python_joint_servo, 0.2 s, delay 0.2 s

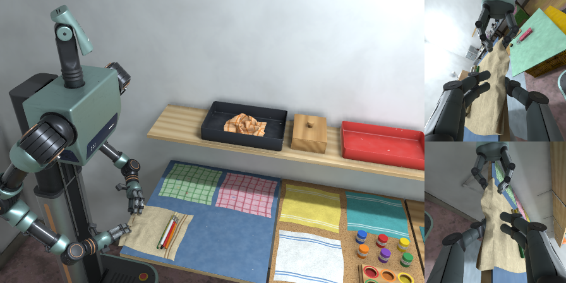R joints -46 4 97 98 -58 -99, 186 -58 798, 45 85 -28, 53 0 85, 17, tips 0 -17 146, 12 16 147, -12 16 147. L joints -47 2 97 97 -58 -99, 186 53 797, 45 -85 -28, -53 0 -85, 17, tips 0 18 146, 12 -16 146, -12 -16 146. Torso joints 781. Base. Camera 759 -1010 1975, -19 80 -56, 97 24 2
right.servo_j([-0.811, 0.061, 1.688, 1.713, -1.013, -1.728])
right.gripper.move(0.017)
right.move_thumb(0.000, -0.017, 0.146)
right.move_index(0.012, 0.016, 0.147)
right.move_middle(-0.012, 0.016, 0.147)
left.servo_j([-0.815, 0.043, 1.691, 1.697, -1.008, -1.728])
left.gripper.move(0.017)
left.move_thumb(0.000, 0.018, 0.146)
left.move_index(0.012, -0.016, 0.146)
left.move_middle(-0.012, -0.016, 0.146)
torso.move(0.781)
base.move(0.000, 0.000, 0.000)

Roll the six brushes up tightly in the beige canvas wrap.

right.servo_j([-0.857, 0.060, 1.733, 1.684, -0.995, -1.678])
right.gripper.move(0.029)
right.move_thumb(0.000, -0.023, 0.146)
right.move_index(0.012, 0.023, 0.147)
right.move_middle(-0.012, 0.022, 0.147)
left.servo_j([-0.857, 0.039, 1.728, 1.675, -0.993, -1.684])
left.gripper.move(0.030)
left.move_thumb(0.000, 0.024, 0.146)
left.move_index(0.012, -0.023, 0.146)
left.move_middle(-0.012, -0.023, 0.146)
